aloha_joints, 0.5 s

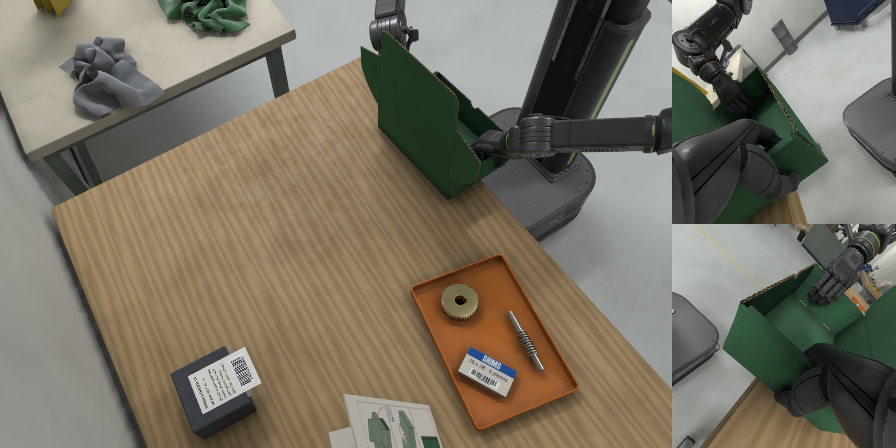R joints 44 27 -65 88 -112 67 135, 456 -47 797, 1 -17 -99, -5 98 -17, 4, tips 12 36 102, 15 52 103, 3 53 102, -10 53 101, -23 54 91. L joints 40 62 -69 107 -91 50 127, 397 204 815, -1 5 -100, -10 99 5, 27, tips 13 -25 104, 18 -64 105, 4 -65 105, -11 -65 102, -23 -66 92. Torso joints 754. Base. Camera 1035 694 1872, -21 -45 -87, -85 52 -6
[0.702, 1.079, -1.211, 1.862, -1.588, 0.866, 2.218, 0.33, 0.013, -0.025, 0.104, 0.018, -0.064, 0.105, 0.004, -0.065, 0.105, -0.011, -0.065, 0.102, -0.023, -0.066, 0.092, 0.760, 0.479, -1.139, 1.536, -1.946, 1.178, 2.362, 0.05, 0.012, 0.036, 0.102, 0.015, 0.052, 0.103, 0.003, 0.053, 0.102, -0.010, 0.053, 0.101, -0.023, 0.054, 0.091, 0.754, 0.000, 0.000, 0.000]

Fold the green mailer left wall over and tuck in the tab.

[0.622, 1.110, -1.148, 1.808, -1.344, 0.798, 1.967, 0.08, 0.015, -0.045, 0.097, 0.017, -0.055, 0.104, 0.004, -0.060, 0.104, -0.011, -0.062, 0.102, -0.023, -0.064, 0.092, 0.756, 0.472, -1.146, 1.521, -1.955, 1.173, 2.360, 0.00, 0.017, 0.068, 0.081, 0.016, 0.037, 0.098, 0.003, 0.049, 0.101, -0.010, 0.048, 0.100, -0.023, 0.054, 0.091, 0.754, 0.000, 0.000, 0.000]
